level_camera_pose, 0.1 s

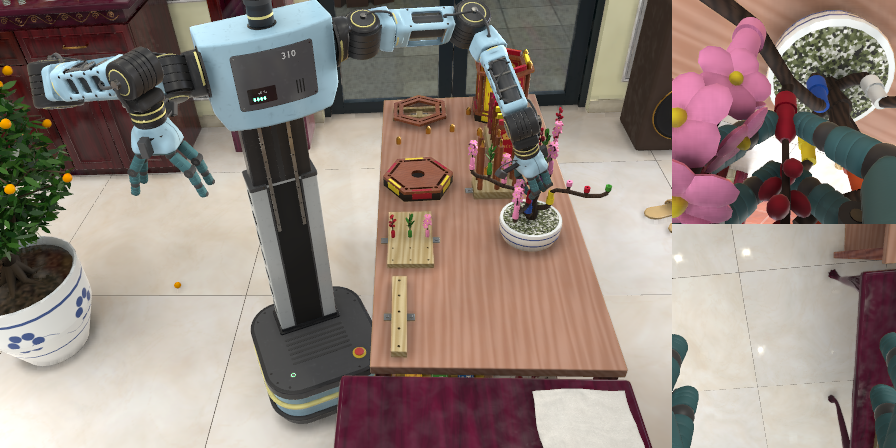R -363 628 898, 0 100 0, 99 0 -16, 112, tips 19 -66 131, 19 66 131, -19 66 131, -19 -66 131. L 424 980 1249, 28 96 9, -33 1 94, 5, tips 18 12 130, 19 -10 130, -19 -6 130, -19 4 131. Base. Camera 1197, -6 64 77, 100 9 0
R409657475500600500599500484112t500500500i500500500m500500500r500500500 L606745562528596509467501594005t500500500i500500500m500500500r500500500 B500500500

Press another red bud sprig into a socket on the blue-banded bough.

R410657474500600500599500484112 L606744562528596509467501594000t500489496i500519490m500519490r500481489
